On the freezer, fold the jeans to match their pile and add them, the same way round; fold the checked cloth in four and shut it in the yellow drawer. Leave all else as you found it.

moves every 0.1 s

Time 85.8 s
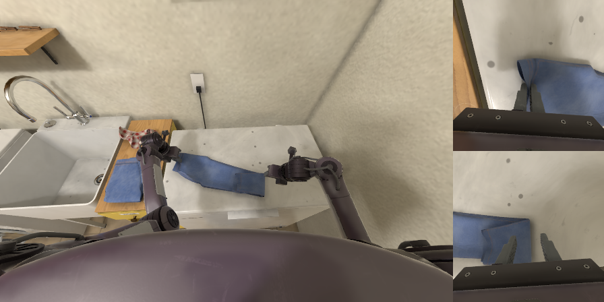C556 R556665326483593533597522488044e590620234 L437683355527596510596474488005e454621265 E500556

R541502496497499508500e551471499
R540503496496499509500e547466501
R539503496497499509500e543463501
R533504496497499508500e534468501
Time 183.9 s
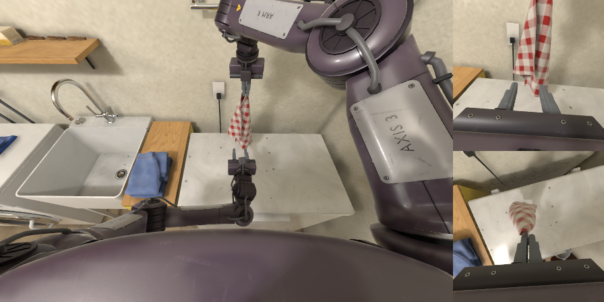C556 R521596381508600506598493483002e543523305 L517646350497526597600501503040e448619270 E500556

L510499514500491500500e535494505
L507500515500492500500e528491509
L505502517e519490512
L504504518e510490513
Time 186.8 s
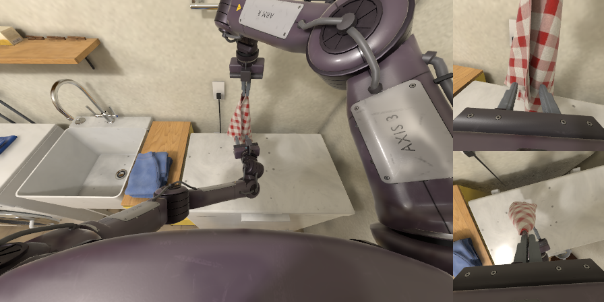C556 R521596381508600506598493483002e542523304 L520651372486526596599500515040e463612278 E500556

L499499498500500500493
hold
hold
hold
hold
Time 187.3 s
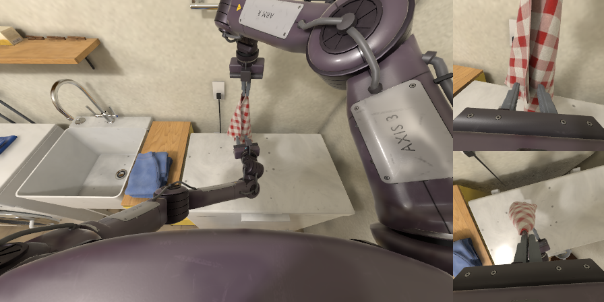C556 R521596381508600506598493483002e542523304 L520651372486526596599500515033e463612278 E500556

L500498499500500500493
hold
L500499499500500500493
hold
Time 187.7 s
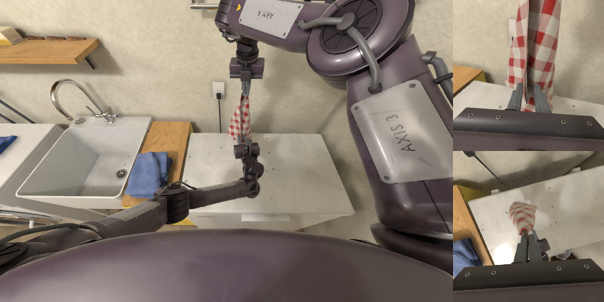C556 R521596381508600506598493483002e542523304 L520651372486526595599500515019e463612278 E500556

L499499499500500500493
hold
L499499498500500500495
hold
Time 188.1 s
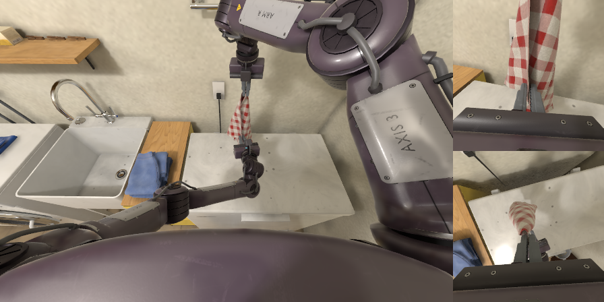C556 R521596381508600506598493483002e542523304 L520651372486526595599500515005e463612278 E500556

L499499498500500500497
hold
hold
hold
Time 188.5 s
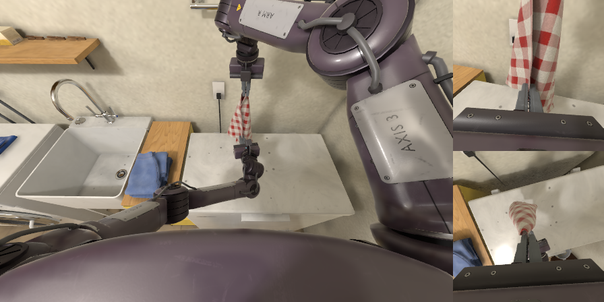C556 R521596381508600506598493483002e542523304 L520651372486526595599500515002e462612278 E500556

hold
L500499499501500500504
hold
L500498499500500500500
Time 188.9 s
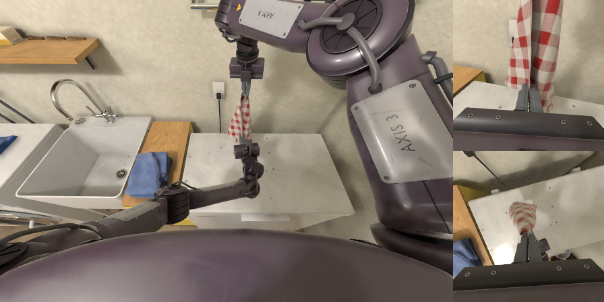C556 R521596381508600506598493483002e542523304 L520651372486526596599500515002e463612278 E500556

L499498499
hold
hold
hold
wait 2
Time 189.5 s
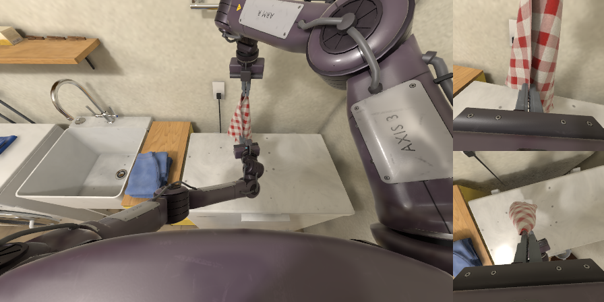C556 R521596381508600506598493483002e542523304 L520651372486526596599500515002e463612278 E500556

R501500496501497500500 L497499498499500502500
R501500495501493499500 L494498497498501504500
R501499495501489499500 L492496497498502506500
R501499495501487499500 L490495497498502508500
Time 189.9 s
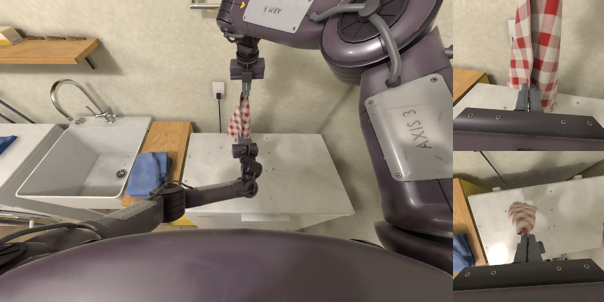C556 R521596380508599508600492496002e546521304 L518651372486528595599508513002e460612279 E500556

R502500494501486498500 L488494497497502509500
R502500494501486498500 L488493497497502509500
R502500493501486499500 L488492497497503509500
R502500493501486499500 L487492497497503508500
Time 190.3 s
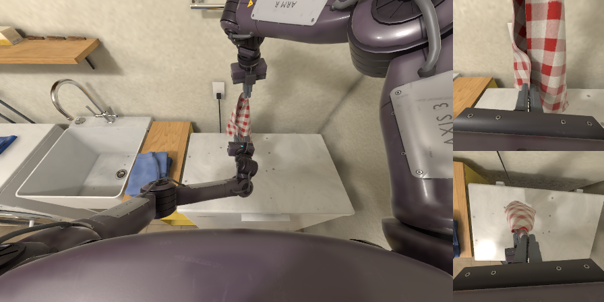C556 R522597378508599511598490517002e551517303 L512648371486530594597522508002e453612281 E500556

R503500493501486498500 L487491497497502508500e484495509
R502500493501486498500 L487490496497502509500
R502500493501486499500 L486490496497502509500
R502500493501486499500 L486489496496502509500
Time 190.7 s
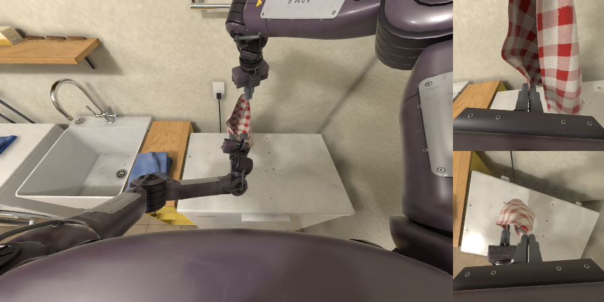C556 R523597376508599515592487537002e557514301 L507644370484533593594535503002e446609285 E500556

R503501493503487498500e513499499 L487489496495503510500
R503500493504488499500 L487489496495504511500
R503501493505488499500 L486488495494505511500
R503501493505488499500e520502499 L485486495494505512500
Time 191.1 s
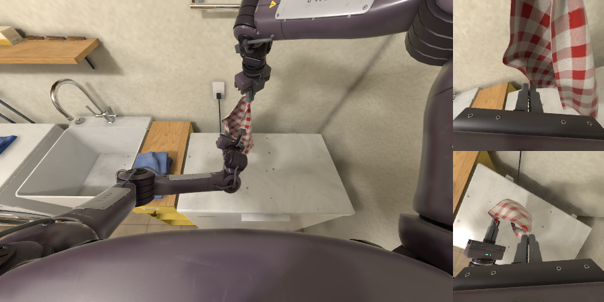C556 R524597374506597523583482553002e564512300 L501639368485539591587549493002e438606288 E500556

R503501492505488499500 L484485495494505512500
R505502492505488499500 L485484495494505512500
R504502492505488499500 L485483495494505512500
R504502491505489499500 L484483494494505512500e480480511
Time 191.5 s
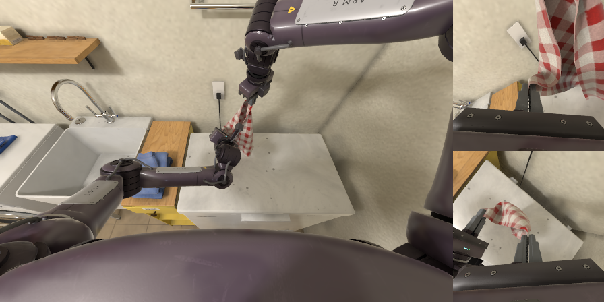C556 R526598371503595531571477566002e574511298 L494633367484545588575563481002e429600292 E500556

R504502491505489499500 L484482494493505512500e478478511
R504503491505488499500 L485482495493505512500e480483505
R504503492505488499500 L486483494494505512500
R503503492505489499500 L487484494494505511500
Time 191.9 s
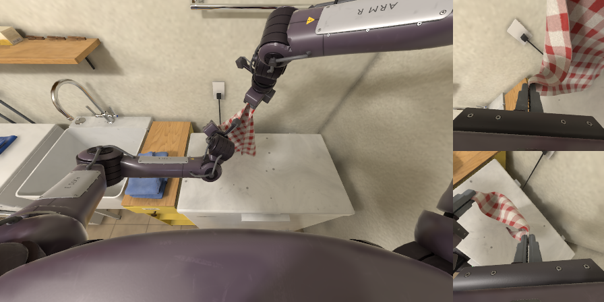C556 R528600368498592538559470575002e581510294 L487625365482550585560573469002e420590296 E500556

R503503492505489497500 L489485495494505511500
R503502493506489496500 L489486495494506511500
R503502493507490494500e506502498 L490486495493507510500
R503503493508491493500e507507501 L490487495493507510500
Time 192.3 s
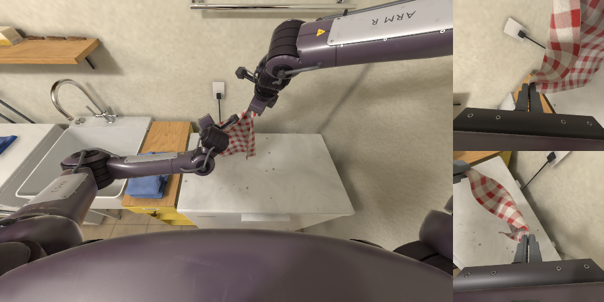C556 R529601365498588547543459580002e586510292 L483619364482556581545578456002e414590293 E500556

R503504493508491493500e508510503 L490487495493507510500
R504504494508491493500e509511503 L491486496493507510500
R503504495508490492500e509513504 L491487496493507510500
R503504494508490492500e508513504 L492488495493507510500
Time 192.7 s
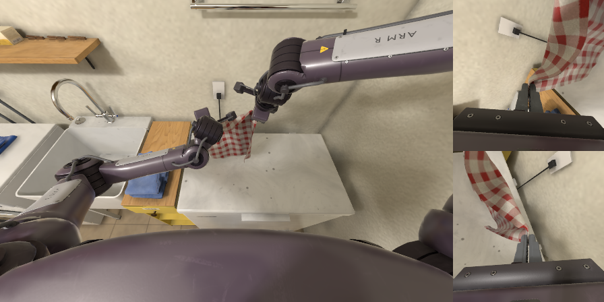C556 R531603363500582557526445579002e590514293 L478614362482562576527578443002e411593289 E500556

R502504494508491493500 L493488495493507510500
R502504494508491493500 L493488496493507510500
R502504494508491492500 L493487496493507510500
R502504494508491493500e504508502 L493488496494507509500
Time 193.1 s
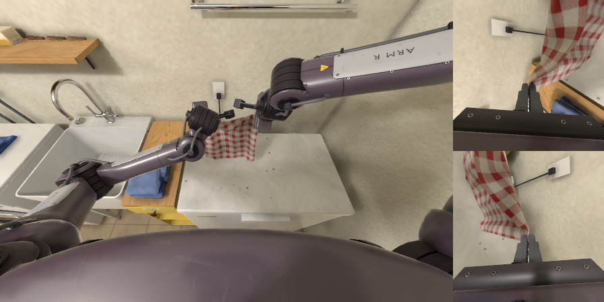C556 R532606361500574567508433574002e592516293 L475609361480567571509574433002e411595288 E500556

R501504496506492494500e508513503 L495491497495506507500
R501503497504495496500e506510502 L498494497496504506500
L499496498
R500500498501499500500
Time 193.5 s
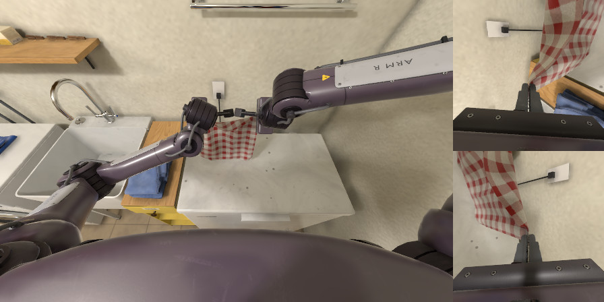C556 R532607361499571570500430571002e594519293 L474606361479569569500571429002e412596288 E500556

hold
hold
hold
hold
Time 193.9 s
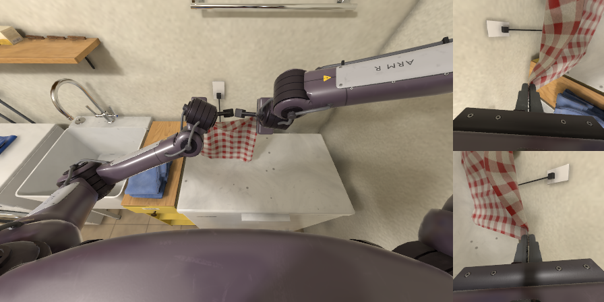C556 R532607360499571571500429571002e595519293 L474606361479569569500571429002e412595288 E500556

R499499500
R498499501
hold
hold
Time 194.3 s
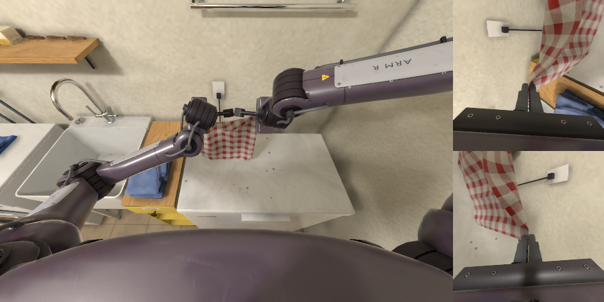C556 R532607361499571571500429571002e595519293 L474606361479569569500571429002e412595288 E500556

hold
hold
hold
hold
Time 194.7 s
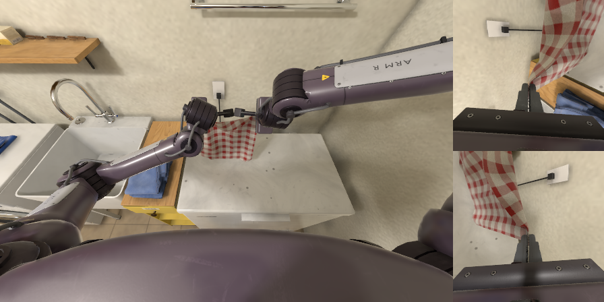C556 R532607361499571571500429571002e595519294 L474606361479569569500571429002e412595288 E500556

hold
hold
hold
hold
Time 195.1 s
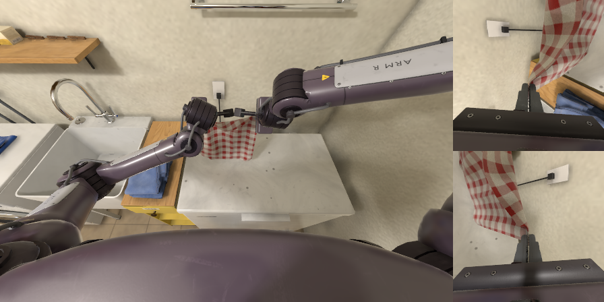C556 R532607361499571571500429571002e595519294 L474606361479569569500571429002e412595288 E500556

hold
hold
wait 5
R501499494 L499499494500501500500
R503499490 L497499490500501499500
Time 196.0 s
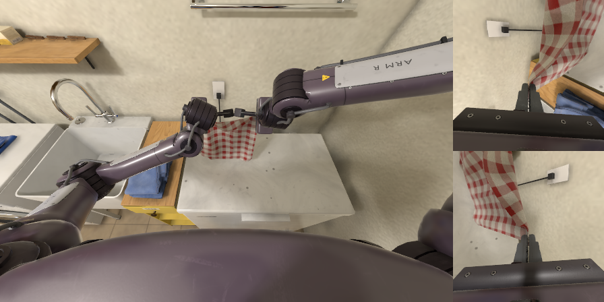C556 R532607360499571570500430571002e595519293 L474606360479569569500571429002e411596287 E500556

R505498486 L495499485500501499500
R506498483 L494500482500501499500
R506499482 L494500481500502499500e489499492
R506499482 L494499482500502498500
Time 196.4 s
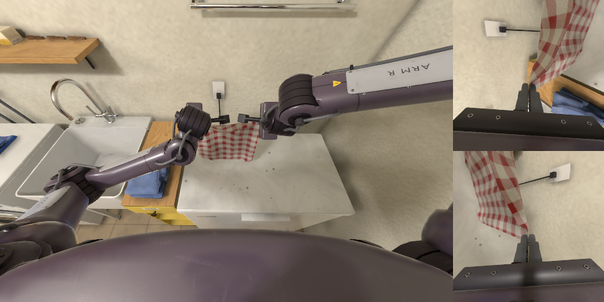C556 R534606354499571571500429571002e598519291 L472606353482569570500571430002e406595284 E500556

R506500482 L494499483
R506500483 L494500483500501499500
R505499486 L495500486500501499500
R503499490 L497499490500501499500
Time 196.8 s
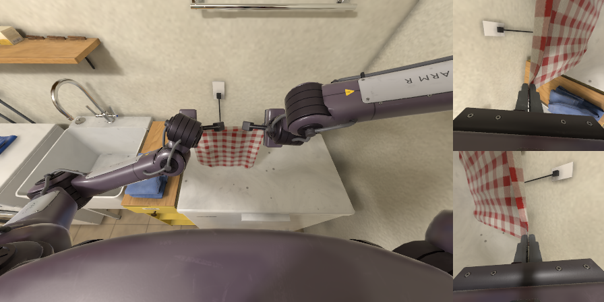C556 R537607347499571571500429571002e601519289 L469606347485570570500571430002e401594280 E500556

R502500494 L499499494
R501500498
hold
hold
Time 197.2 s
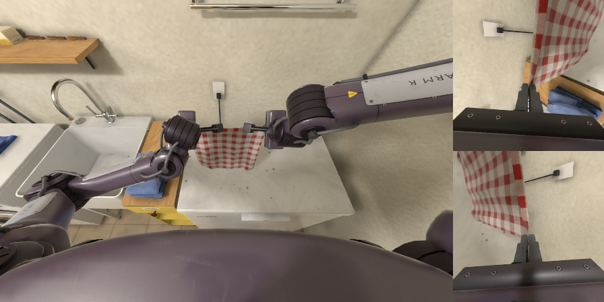C556 R537607346499571571500429571002e602519288 L469606346486570570500571430002e400594279 E500556

hold
hold
hold
hold
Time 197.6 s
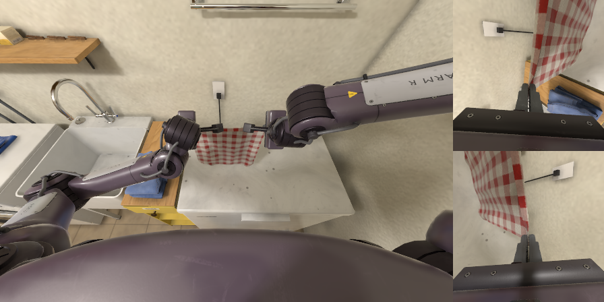C556 R537607346499571571500429571002e602519288 L469606346486570570500571430002e400594279 E500556

hold
hold
hold
hold
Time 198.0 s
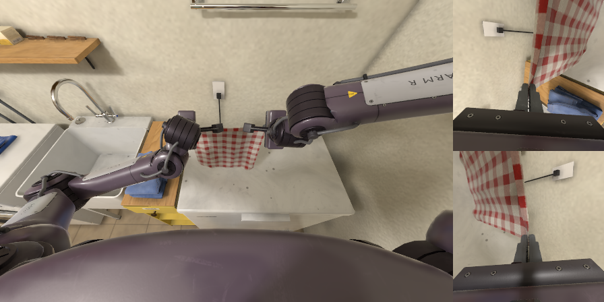C556 R537607346499571571500429571002e602519288 L469606346486570570500571430002e400594279 E500556

hold
hold
hold
hold
